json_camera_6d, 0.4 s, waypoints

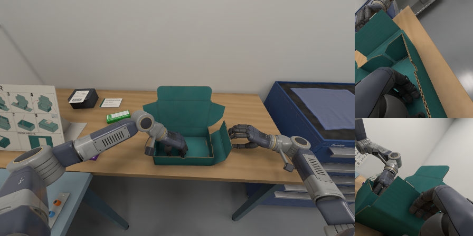R 232 102 629, -77 27 58, -58 -69 -44, 39, tips 15 19 125, 21 74 125, 4 74 125, -13 75 122, -27 77 109. L -7 163 648, 0 71 70, -100 4 -4, 24, tips 15 -27 124, 21 -66 125, 4 -66 125, -12 -66 122, -28 -69 109. Base. Camera 587, 0 -71 -70
{"right": {"position": [0.232, 0.102, 0.629], "rotation": [-0.276, 0.673, -0.686, -0.575, -0.688, -0.443], "gripper": 0.039, "thumb": [0.015, 0.019, 0.125], "index": [0.021, 0.074, 0.125], "middle": [0.004, 0.074, 0.125], "ring": [-0.013, 0.075, 0.122], "little": [-0.027, 0.077, 0.109]}, "left": {"position": [-0.007, 0.163, 0.648], "rotation": [0.057, 0.699, -0.713, -0.998, 0.039, -0.041], "gripper": 0.024, "thumb": [0.015, -0.027, 0.124], "index": [0.021, -0.066, 0.125], "middle": [0.004, -0.066, 0.125], "ring": [-0.012, -0.066, 0.122], "little": [-0.028, -0.069, 0.109]}, "base": [0.000, 0.000, 0.000]}

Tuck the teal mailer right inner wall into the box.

{"right": {"position": [0.176, 0.100, 0.627], "rotation": [-0.276, 0.673, -0.686, -0.573, -0.688, -0.445], "gripper": 0.040, "thumb": [0.015, 0.019, 0.125], "index": [0.021, 0.074, 0.125], "middle": [0.004, 0.074, 0.126], "ring": [-0.013, 0.075, 0.122], "little": [-0.027, 0.077, 0.109]}, "left": {"position": [-0.011, 0.174, 0.658], "rotation": [0.057, 0.702, -0.710, -0.998, 0.020, -0.060], "gripper": 0.027, "thumb": [0.015, -0.026, 0.124], "index": [0.022, -0.071, 0.127], "middle": [0.004, -0.066, 0.125], "ring": [-0.012, -0.065, 0.121], "little": [-0.028, -0.069, 0.109]}, "base": [0.000, 0.000, -0.001]}
